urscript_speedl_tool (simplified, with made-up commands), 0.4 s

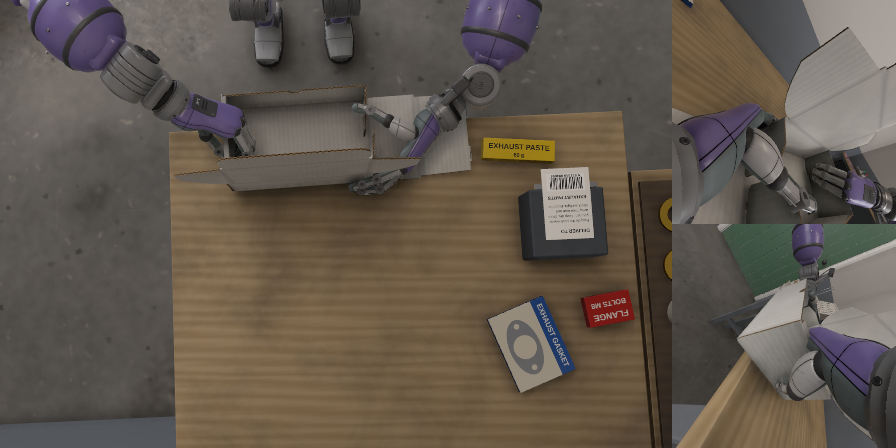R -182 1230 244, 11 82 -56, 99 -9 6, 3, tips 14 39 123, 20 57 123, 4 59 124, -13 60 121. L 27 1197 248, -100 6 5, 3 -23 97, 96, tips 24 18 120, 21 -110 123, 4 -109 124, -13 -114 118. Base. Camera 2057, -1 99 10, 100 1 0

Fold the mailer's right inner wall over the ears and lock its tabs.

right: speedl(in_tool([-0.024, 0.005, -0.031, -0.03, 0.00, 0.01]), a=5)
right: rq_move(255)
right: set_thumb([0.000, 0.000, 0.000])
right: set_index([0.000, 0.000, 0.000])
right: set_middle([0.000, 0.000, 0.000])
right: set_ring([0.000, 0.000, 0.000])
left: speedl(in_tool([0.001, -0.001, -0.001, 0.00, 0.00, 0.00]), a=5)
left: rq_move(0)
left: set_thumb([0.000, 0.000, 0.000])
left: set_index([0.000, 0.000, 0.000])
left: set_middle([0.000, -0.004, -0.001])
left: set_ring([0.000, 0.002, 0.000])
set_base([0.000, 0.000, 0.000])
